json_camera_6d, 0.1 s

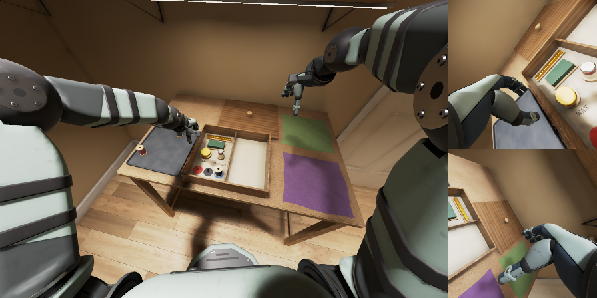R 210 -147 475, 0 63 78, -6 -78 63, 81, tips 13 -10 103, 18 89 104, 3 90 105, -11 90 102. L -134 -54 642, -1 63 77, -21 76 -62, 47, tips 12 -10 104, 20 -69 105, 6 -69 105, -8 -34 55. Base. Head -3 51. Camera 577, 0 -63 -78
{"right": {"position": [0.210, -0.147, 0.475], "rotation": [-0.998, 0.045, -0.037, -0.058, -0.777, 0.627], "gripper": 0.081, "thumb": [0.013, -0.010, 0.103], "index": [0.018, 0.089, 0.104], "middle": [0.003, 0.090, 0.105], "ring": [-0.011, 0.090, 0.102]}, "left": {"position": [-0.134, -0.054, 0.642], "rotation": [0.978, 0.170, -0.124, -0.211, 0.755, -0.621], "gripper": 0.047, "thumb": [0.012, -0.010, 0.104], "index": [0.020, -0.069, 0.105], "middle": [0.006, -0.069, 0.105], "ring": [-0.008, -0.034, 0.055]}, "base": [0.000, 0.000, 0.000], "head": [-0.058, 0.890]}

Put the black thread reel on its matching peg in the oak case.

{"right": {"position": [0.210, -0.148, 0.475], "rotation": [-0.998, 0.046, -0.036, -0.058, -0.776, 0.628], "gripper": 0.081, "thumb": [0.013, -0.010, 0.103], "index": [0.018, 0.089, 0.104], "middle": [0.003, 0.090, 0.105], "ring": [-0.011, 0.090, 0.102]}, "left": {"position": [-0.170, -0.086, 0.667], "rotation": [0.978, 0.168, -0.126, -0.210, 0.759, -0.616], "gripper": 0.047, "thumb": [0.012, -0.009, 0.105], "index": [0.020, -0.069, 0.105], "middle": [0.006, -0.069, 0.105], "ring": [-0.008, -0.034, 0.055]}, "base": [0.000, 0.000, 0.000], "head": [-0.058, 0.890]}
